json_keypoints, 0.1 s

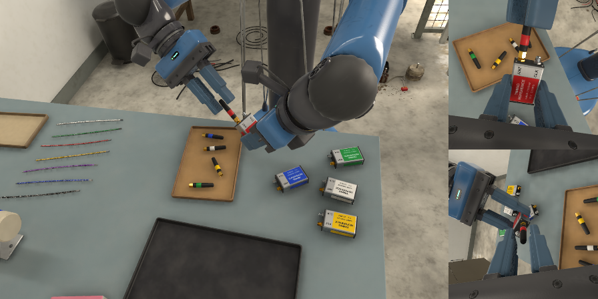R 462 -119 157, 44 65 -61, 26 -75 -61, 20. L 494 -55 108, -35 -51 -79, -82 57 0, 34. Camera 875 -1 542, -61 -19 -77, -15 98 -12
{"right": {"points": [408.7, -197.4, 230.8, 456.7, -103.8, 169.7, 467.1, -134.1, 144.9]}, "left": {"points": [536.6, 6.3, 202.7, 472.2, -39.3, 108.4, 516.5, -69.8, 108.2]}}

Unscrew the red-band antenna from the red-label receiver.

{"right": {"points": [409.9, -195.8, 229.4, 458.1, -102.3, 168.3, 468.5, -132.5, 143.5]}, "left": {"points": [536.6, 6.6, 203.0, 486.1, -48.6, 108.6, 502.5, -59.9, 108.6]}}
